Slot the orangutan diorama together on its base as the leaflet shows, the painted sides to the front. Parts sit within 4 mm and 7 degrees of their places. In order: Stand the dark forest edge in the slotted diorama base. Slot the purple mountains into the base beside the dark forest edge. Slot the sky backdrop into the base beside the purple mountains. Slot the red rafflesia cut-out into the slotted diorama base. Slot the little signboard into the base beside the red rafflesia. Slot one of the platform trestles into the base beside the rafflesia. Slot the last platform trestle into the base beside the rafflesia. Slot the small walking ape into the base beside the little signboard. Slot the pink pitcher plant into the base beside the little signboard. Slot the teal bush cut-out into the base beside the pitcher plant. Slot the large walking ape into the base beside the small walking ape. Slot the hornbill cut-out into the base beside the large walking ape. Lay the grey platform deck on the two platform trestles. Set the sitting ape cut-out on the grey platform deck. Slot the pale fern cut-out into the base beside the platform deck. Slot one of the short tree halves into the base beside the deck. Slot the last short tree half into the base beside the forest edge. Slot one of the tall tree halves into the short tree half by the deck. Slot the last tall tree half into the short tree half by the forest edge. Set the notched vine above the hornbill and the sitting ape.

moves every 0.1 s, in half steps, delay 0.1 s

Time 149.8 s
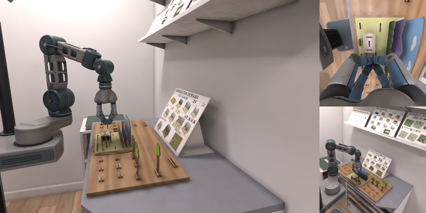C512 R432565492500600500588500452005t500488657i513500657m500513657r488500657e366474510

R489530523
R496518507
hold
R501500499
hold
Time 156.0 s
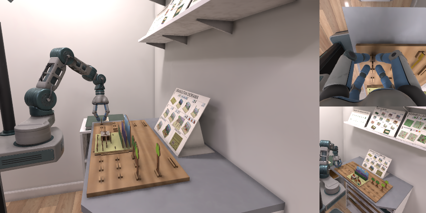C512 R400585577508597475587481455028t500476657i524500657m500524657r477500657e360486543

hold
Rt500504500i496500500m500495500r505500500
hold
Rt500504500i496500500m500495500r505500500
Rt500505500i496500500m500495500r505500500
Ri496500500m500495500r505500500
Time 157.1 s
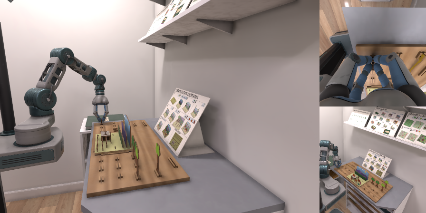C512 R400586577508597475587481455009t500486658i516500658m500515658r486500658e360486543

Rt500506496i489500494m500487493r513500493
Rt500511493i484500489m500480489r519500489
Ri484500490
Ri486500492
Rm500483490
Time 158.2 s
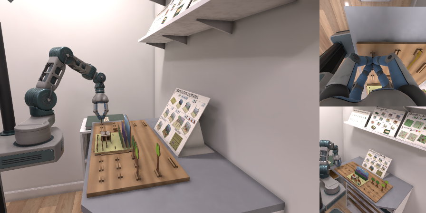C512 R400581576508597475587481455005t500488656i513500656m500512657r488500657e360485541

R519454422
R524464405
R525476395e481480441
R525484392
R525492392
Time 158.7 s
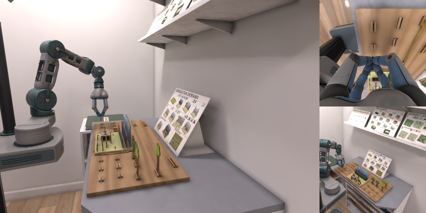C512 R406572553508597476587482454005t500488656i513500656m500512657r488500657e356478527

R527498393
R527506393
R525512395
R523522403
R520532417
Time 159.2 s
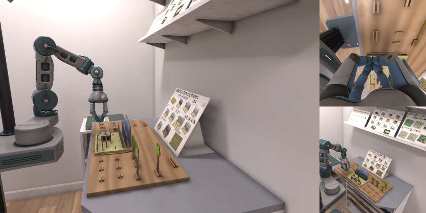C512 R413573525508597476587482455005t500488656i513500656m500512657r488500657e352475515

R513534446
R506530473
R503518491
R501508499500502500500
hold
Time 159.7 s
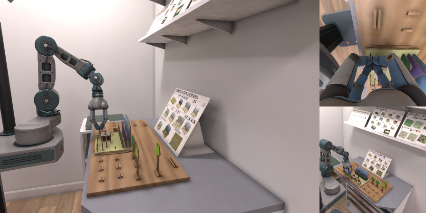C512 R415580516508597475587482455005t500488656i513500656m500512657r488500657e355475514

Ri487500493m499483490
Rm499483490
R496502499m499483490
R493504496503500500500m499483490
R491506495504500501500m499483490
R493506496m499483490
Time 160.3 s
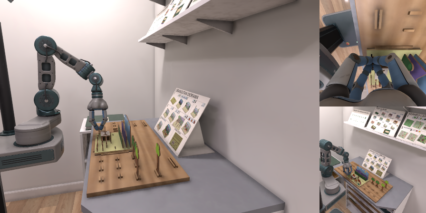C512 R414581515507597477587482454005t500488656i513500656m500512657r488500657e355475514

R497508497501500501500m498483490
R500510500m498483490
R501512499m498482490
R500512500m498482490
R500512500m498482489
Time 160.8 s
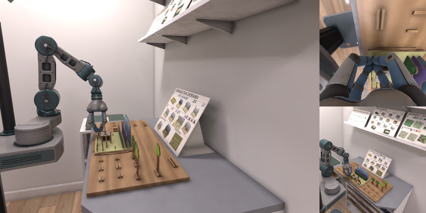C512 R413583515506597477587484454005t500488656i513500656m500512657r488500657e356475514

R500510500m498482489e503504508
Rm498482489
Rm498483490
Rm498483490
Rm498483490
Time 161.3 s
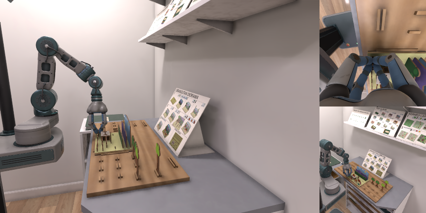C512 R413585515506597478587484454005t500488656i513500656m500512657r488500657e357475515

Rt500505498i493500497m499490495r510500495
Rt500501500i499500500m500499500r501500500
Rt500498500i502500500m500502500r498500500
Rt500496500i504500500m500504500r496500500
Rt500493500i507500500m500507500r492500500
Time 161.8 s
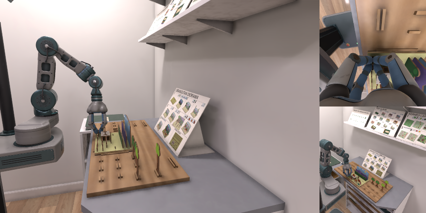C512 R413585515506597477587484454009t500486657i514500657m500514658r486500657e357475515

Rt500492500i508500500m500508499r492500499
Ri506500501m500506500r493500500
Rt500498501i502500501m500503500r497500500
hold
hold
hold
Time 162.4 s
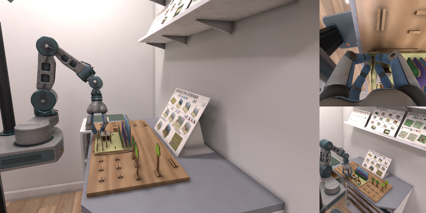C512 R413585515506597478587484454024t500479658i521500657m500522657r478500657e357475515

hold
R500486500
R501468499
R508446491501492501500
R518432478501484501500t500498500i502500500m500502500r499500500
R532436464502476504500
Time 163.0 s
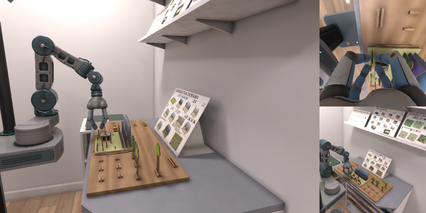C512 R415577514507597478589484457024t500479658i521500657m500522657r478500657e353475513

R541448454503468506500
R547460448502464507500t500499500
R547468448502464507500
R545474449502464504500
R547478448502462504500
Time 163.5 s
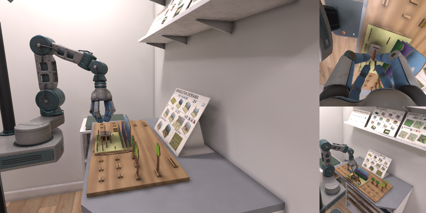C512 R426565502508598483598490485028t500477658i523500657m500524657r477500657e353475511

R547482448503462506500
R547484448503464506500
R547486448502464504500
R545488449502462504500
R545490449503462506500
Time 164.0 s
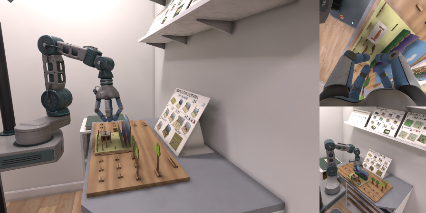C512 R437560489508599488599494515028t500477658i523500657m500524657r477500657e364475510

R545492449504464504500
R545494449504464504500
R545494449503464506500
R548496449502462504500
R547498448502462504500
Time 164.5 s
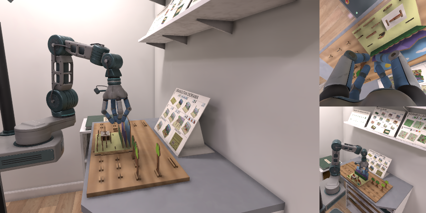C512 R450558475506600494587498550028t500477658i523500657m500524657r477500657e379475505

R545502449503464506500
R545504449504464504500
R545506449504464504500
R544508451503464503500
R544516454502466504500e558524464
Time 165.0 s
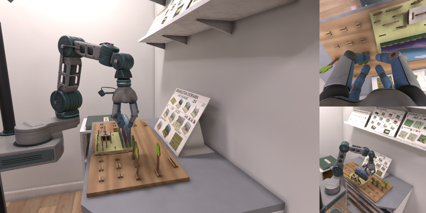C512 R462559462502600498565500576028t500477658i523500657m500524657r477500657e396477495

R538522459502470504500e553524467
R526526472501478501500
R515526481500488500500
R505516491500494500500
R501506499
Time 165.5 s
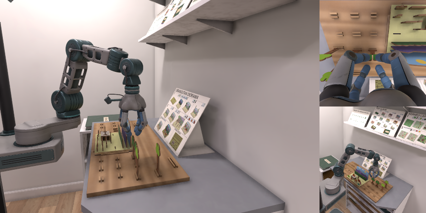C512 R469565454500600500548500588028t500477658i523500657m500524657r477500657e408482487

hold
hold
R500510500
R500522500
R500528500
R500526500
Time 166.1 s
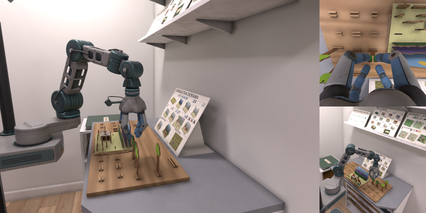C512 R470567454500600500548500588028t500477658i523500657m500524657r477500657e409482486

R499516501
hold
hold
Rt500506500i495500500m500495500r504500500
hold
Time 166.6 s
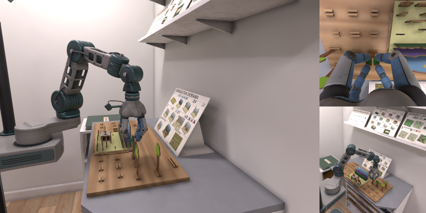C512 R469571454500600500548500588028t500477658i523500657m500524657r477500657e409483486

R500500500t500506500i495500500r504500500
Rt500506500i495500500m500495500r504500500
Rt500506500i495500500m500495500r504500500
Rt500506500i495500500r504500500
Rt500506499i495500500m500495500r505500500
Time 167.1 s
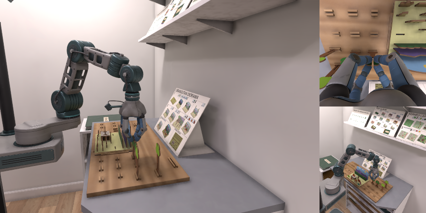C512 R469571454500600500548500588011t500486658i516500658m500517657r483500657e409483486

Rt500501499i495500500m500500499r499500500
Ri494500500r499500500
Rt500507496i492500495m500490495r509500495
Rt500514493i484500490m500481490r519500490
Rt500518490i478500484m500474485r526500485
Rm500477486r523500486
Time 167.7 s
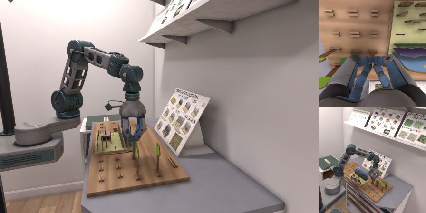C512 R469571454500600500548500588006t500489657i512500657m500514657r485500657e409483486

Rt500516491m500478487r522500487
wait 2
R500486500
R499468501
R490448507
R478434515
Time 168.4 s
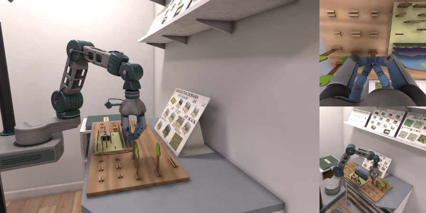C512 R469568454500600500548500588005t500490657i511500657m500513656r486500656e408482487

R458432532
R442440550
R432456566
R431470573
R436482580
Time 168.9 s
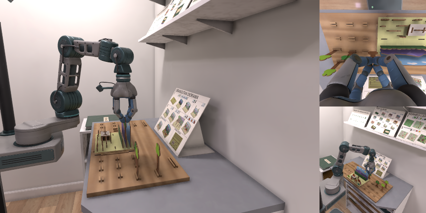C512 R458552464501600500548500588005t500490657i511500657m500513656r486500656e394477496

R439492585
R444500588
R449506589
R456514593
R462520596
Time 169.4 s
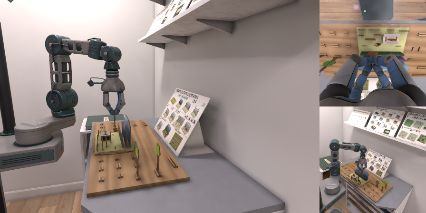C512 R442551486500600500548500588005t500490657i511500657m500513656r486500656e374474507

R469526597
R477532594
R487540584
R495544569
R498540545
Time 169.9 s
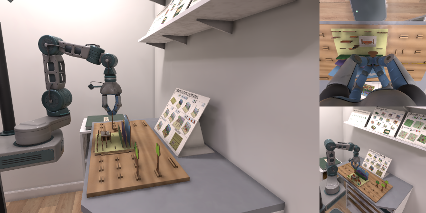C512 R434558510500600499548501588005t500490657i511500657m500513656r486500656e365474510

R501532523
R502518507i478499486m499479488r522499487
R501506501
hold
hold
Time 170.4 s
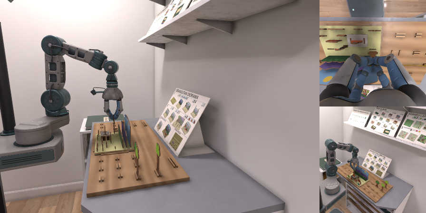C512 R434565517500600500548500588005t500490657i511500657m500513656r486500656e367475511

R499502499500502500500i478499485m499479488r522499487
R494504497
R491506497499502499500
R491508497
R496510499
R499510499
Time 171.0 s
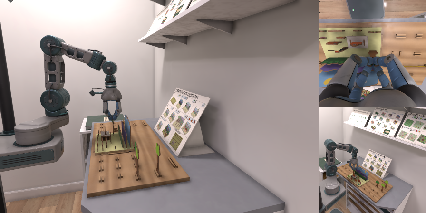C512 R433566516500600499549500587004t500490657i511500657m500513657r486500656e366475511

R500510500
R500512500t500515492i477499485m499479488r522499487
R500512500
R500512500i477499485m499479488r522499487
Ri477499485m499479488r522499487
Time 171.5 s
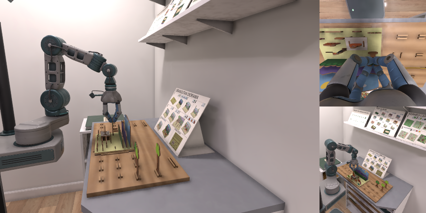C512 R433569516500600499549500587005t500490657i511500657m500513657r486500656e367475511

Ri477499485m499479488r522499487
Ri477499485m499479488r522499487
Ri477499485m499479488r522499487
Ri477499485m499479488r522499487
Ri477498485m499479488r522498487
Ri477498485m499479488r522498487
Ri477498485m499479488r522498487
Rt500510495i485499491m499486493r515499492
Rt500502499i496500498m500497498r504500498
Rt500498500i502500500m500502500r498500500
Rt500496500i503500500m500504500r496500500
Rt500493500i506500500m500506500r494500500
Rt500492500i507500500m500507500r493500500
hold
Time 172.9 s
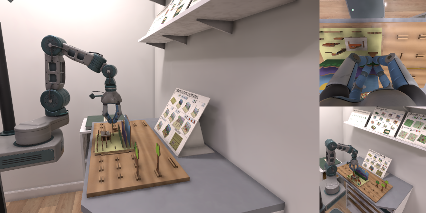C512 R433570516500600499549500587013t500485657i515500657m500517657r482500657e367475511

Rt500498500i503500500m500501500r500500501
Rm500498500
hold
hold
hold
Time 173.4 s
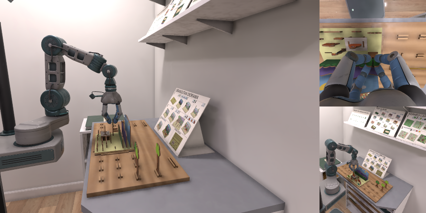C512 R433570516500600499549500587020t500480657i520500657m500520657r480500658e367475511

hold
R500486500t500497500i503500500m500503500r498500499
R501470499t500496500i504500500m500504500r496500499
R505456489
R513450474
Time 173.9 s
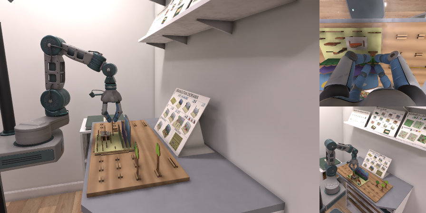C512 R433567516500600499549500587024t500478657i522500657m500521657r479500657e366475511

R527454451
R538464428
R544476412
R547482407
R548488405
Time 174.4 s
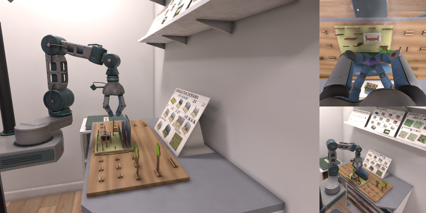C512 R440557502500600500549500587027t500476657i524500657m500523657r476500657e370474509

R550492407
R550496407499500501500
R548498405
R548500405500500500500
R548504405
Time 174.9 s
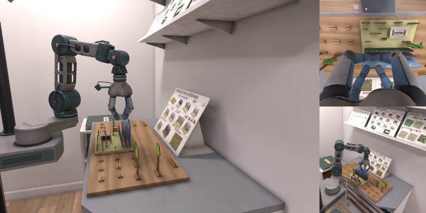C512 R453555477499600499549501587028t500476657i524500657m500523657r476500657e387475501

R548508405
R548510405
R547514407
R546520408
R542526418e557526446
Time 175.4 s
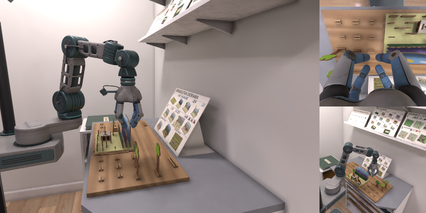C512 R466557452499600500549501587028t500476657i524500657m500523657r476500657e405478487

R536532430
R523532456
R512528476
R504516493
hold
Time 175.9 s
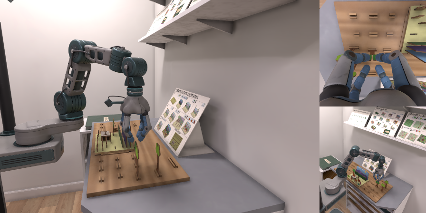C512 R474564437499600500549500587028t500476657i524500657m500523657r476500657e416484476

hold
R500500500
R500502500
R500512500
R500520500
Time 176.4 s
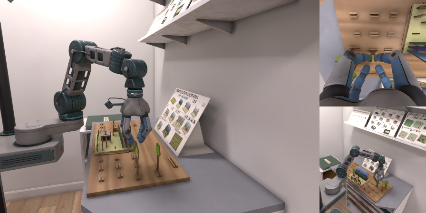C512 R474566437500600500549501587028t500476657i524500657m500523657r476500657e416484476

R501526501
R501526501
R500516500
hold
hold
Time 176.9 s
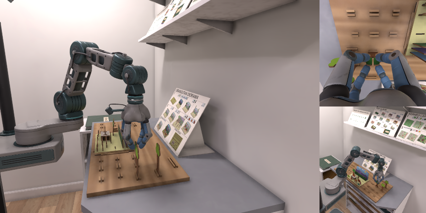C512 R474571437500600500549501587028t500476657i524500657m500523657r476500657e417485475

Rt500505500i496500500m500496500r504500500
hold
Rt500505500i496500500
Rt500505500i495500500m500496500r504500500
Rt500505500i495500500m500496500r504500500
Rt500505500
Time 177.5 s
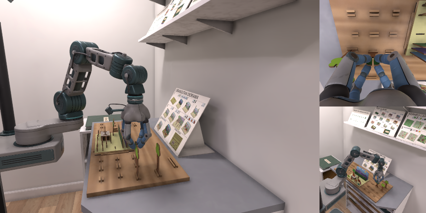C512 R474571437500600500549501587018t500482657i519500657m500519657r480500657e417485475

Rt500505500i495500500m500496500r504500500
Rt500505500i495500500m500496500r504500500
Rt500500499i495500500m500496500r501500500
Rt500502499i499500499m500499499
Rt500507496i491500495m500491495r510500495
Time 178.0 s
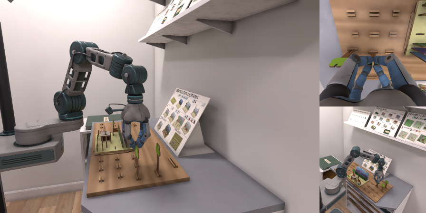C512 R474571437500600500549501587009t500487658i513500658m500515658r484500658e417485475

Rt500514493i483500489m500483489r519500489
Rt500516491i477500486m500477486r524500486
hold
Ri479500487r521500487
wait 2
R500488500
R497472503
